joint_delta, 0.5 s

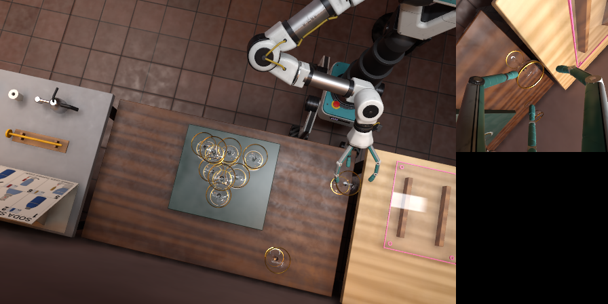R joints 61 45 -103 132 11 -73 84, 513 -39 159, 61 20 -77, 73 24 64, 104, tips 0 -42 200, 58 33 200, -58 33 200. Torso joints 443. Base. Camera 780 -413 1517, -16 -5 -99, -28 96 -1

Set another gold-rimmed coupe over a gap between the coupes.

R467470485397455574509501t500500500i500500500m501500500 B500500500
